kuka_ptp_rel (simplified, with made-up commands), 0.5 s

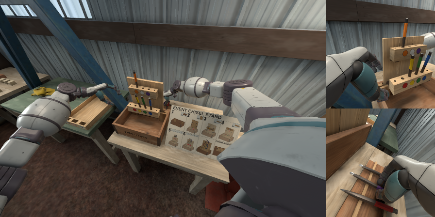R joints 74 54 -86 59 122 -37 -53, 792 -464 35, 3 8 -100, 81 59 7, 17, tips 21 39 153, 30 76 154, 6 77 155. L joints 73 19 -56 59 114 -60 -34, 810 -77 259, -30 -56 -77, -53 77 -36, 69, tips 21 -13 153, 30 -102 154, 6 -103 154. Torso joints 551. Base. Head -32 44. Camera 121 -44 735, 61 -38 -69, -53 -85 0

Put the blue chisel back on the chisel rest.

R: PTP_REL {A1 1.22, A2 1.06, A3 -0.28, A4 1.80, A5 -1.27, A6 -0.45, A7 2.00}
R: GRIP(18.8)
R: SET_index({index_x 0.0, index_y 1.0, index_z 0.5})
L: GRIP(69.2)
